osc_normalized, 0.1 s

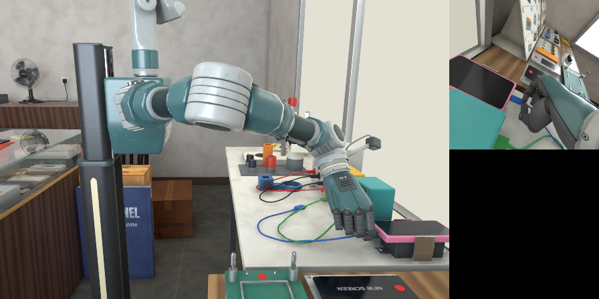R 546 -375 33, 21 -1 -98, -2 -100 0, 0, tips 16 39 106, 20 55 109, 6 44 69, -10 41 62, -22 40 56. Base. Camera 235 -969 358, 5 97 -22, 100 -4 1

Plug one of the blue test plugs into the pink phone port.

[-0.002, 0.000, 0.002, 0.000, 0.000, 0.000, 1.00, 0.000, 0.009, -0.007, 0.001, -0.004, -0.006, 0.000, 0.000, 0.000, 0.000, 0.000, 0.000, 0.000, 0.000, 0.000, 0.000, 0.000, 0.000]
